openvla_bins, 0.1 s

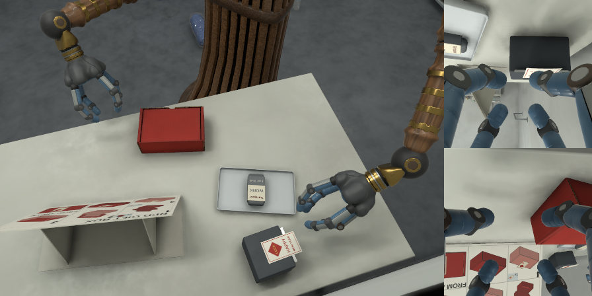R -382 -129 1071, 36 81 47, 82 -4 -57, 85, tips 0 -53 178, 52 0 179, 0 52 179, -53 0 179. L 241 185 892, -77 53 36, 63 73 26, 46, tips 0 33 179, 33 0 179, 0 -33 179, -33 0 179. Base. Camera 992, 0 -49 -87

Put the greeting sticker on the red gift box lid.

128 128 128 128 128 128 111 128 128 128 128 128 128 128 128 128 128 128 128 129 140 129 128 129 130 61 128 128 128 128 128 128 128 128 128 128 128 128 128 128 128
